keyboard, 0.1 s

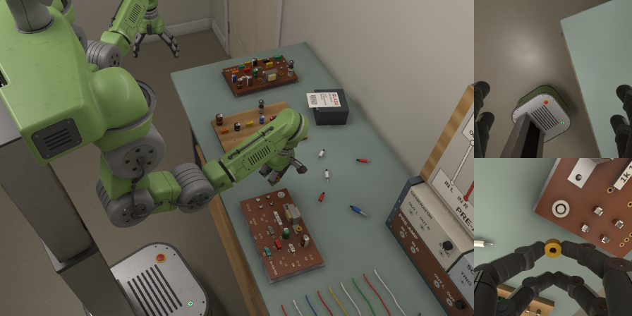R 105 1037 781, -12 99 11, -64 1 -76, 12, tips 19 -13 146, 18 14 146, -18 6 145, -18 -6 146. L -302 934 1271, 0 100 0, 100 0 -1, 126, tips 18 74 147, 18 -74 147, -18 -74 147, -18 74 147. Base. Camera 1124, -1 77 63, 100 1 0

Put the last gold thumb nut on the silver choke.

R> d6 s15 x12
